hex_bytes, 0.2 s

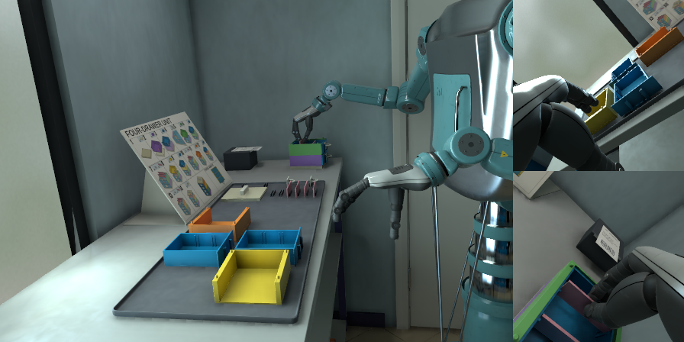R 153 281 1605, -9 99 7, -94 -11 33, 0, tips 15 40 124, 20 52 126, 3 53 125. L 180 302 746, -42 91 1, 91 42 -2, 96, tips 15 12 123, 21 -106 124, 4 -106 125. Base. Camera 1184, -2 23 97, 100 9 0

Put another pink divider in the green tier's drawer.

80B7FC876800800800FFF800800800800800800800800800800800800800800800000800800800800800800800800800800800800
